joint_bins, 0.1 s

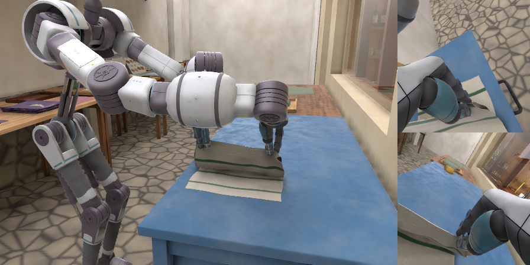R joints 85 33 -49 42 111 -84 -83, 876 -295 947, 1 30 -95, 14 94 30, 0, tips 22 47 154, 30 66 155, 6 62 155. L joints 81 -4 -64 76 56 -87 -14, 656 -288 947, -1 30 -95, -14 94 30, 0, tips 21 -46 154, 30 -64 155, 6 -61 155. Torso joints 497. Base. Camera 929 -1255 1272, -27 92 -28, 96 28 -2

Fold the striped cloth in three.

123 130 132 124 132 131 120 0 128 128 128 128 128 128 128 128 128 136 120 114 113 136 134 130 0 128 128 128 128 128 128 128 128 128 129 128 128 128
